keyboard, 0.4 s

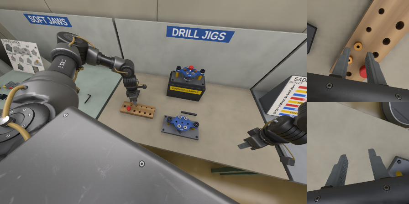R 457 538 126, 1 100 0, -95 1 -32, 40. L -136 625 458, 1 100 0, 11 0 -99, 30. Base. Head 28 54. Camera 708, 0 81 59, 100 0 0

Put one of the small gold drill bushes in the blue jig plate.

L> f4 w1
